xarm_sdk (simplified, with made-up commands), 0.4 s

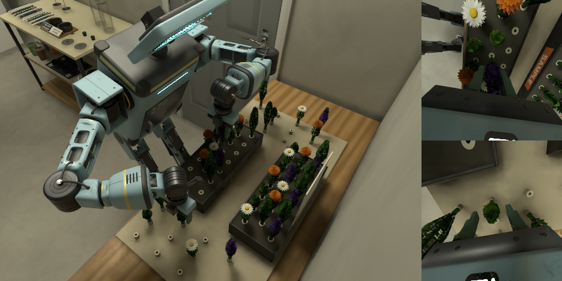R 453 -319 99, -1 0 -100, 100 1 -1, 60. L 392 9 201, 0 1 -100, 100 0 0, 32. Base. Camera 827 -622 1014, -41 52 -75, 79 61 -1
right.set_servo_cartesian([452.6, -318.8, 98.6, -179.6, -0.1, 90.4])
right.set_gripper_position(464)
left.set_servo_cartesian([391.9, 9.1, 200.6, 180.0, -0.4, 90.2])
left.set_gripper_position(249)
base.move(0.0, 0.0, 0.0)

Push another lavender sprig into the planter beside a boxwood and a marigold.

right.set_servo_cartesian([452.6, -320.8, 90.6, -179.7, 0.0, 90.4])
left.set_servo_cartesian([392.3, 9.6, 200.8, 180.0, -0.4, 90.2])
left.set_gripper_position(231)
base.move(0.1, 0.0, 0.0)
